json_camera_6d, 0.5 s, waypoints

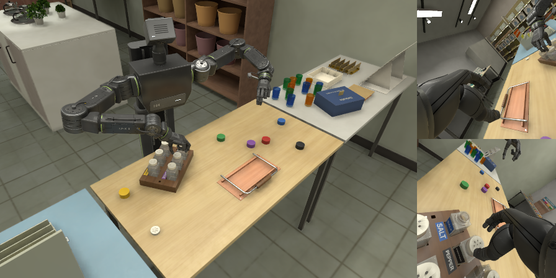R -131 53 1304, 2 78 63, 96 -20 22, 45, tips 12 10 105, 20 68 106, 6 68 105, -8 34 55, -18 33 50. L 244 -176 1402, -11 98 14, 14 -12 98, 49, tips 13 -8 105, 20 -70 105, 5 -70 105, -8 -34 55, -17 -32 50. Base. Camera 970, 2 -79 -61
{"right": {"position": [-0.131, 0.053, 1.304], "rotation": [-0.295, -0.593, 0.749, 0.955, -0.203, 0.216], "gripper": 0.045, "thumb": [0.012, 0.010, 0.105], "index": [0.020, 0.068, 0.106], "middle": [0.006, 0.068, 0.105], "ring": [-0.008, 0.034, 0.055], "little": [-0.018, 0.033, 0.050]}, "left": {"position": [0.244, -0.176, 1.402], "rotation": [-0.983, -0.130, 0.128, 0.144, -0.124, 0.982], "gripper": 0.049, "thumb": [0.013, -0.008, 0.105], "index": [0.020, -0.070, 0.105], "middle": [0.005, -0.070, 0.105], "ring": [-0.008, -0.034, 0.055], "little": [-0.017, -0.032, 0.050]}, "base": [0.000, 0.000, 0.000]}

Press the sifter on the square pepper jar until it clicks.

{"right": {"position": [-0.113, 0.055, 1.313], "rotation": [-0.296, -0.595, 0.747, 0.946, -0.288, 0.146], "gripper": 0.046, "thumb": [0.013, 0.009, 0.105], "index": [0.020, 0.068, 0.106], "middle": [0.006, 0.068, 0.105], "ring": [-0.008, 0.034, 0.055], "little": [-0.018, 0.033, 0.049]}, "left": {"position": [0.244, -0.176, 1.402], "rotation": [-0.983, -0.130, 0.128, 0.144, -0.124, 0.982], "gripper": 0.049, "thumb": [0.013, -0.008, 0.105], "index": [0.020, -0.070, 0.105], "middle": [0.005, -0.071, 0.106], "ring": [-0.008, -0.034, 0.055], "little": [-0.017, -0.032, 0.050]}, "base": [0.000, 0.000, 0.000]}
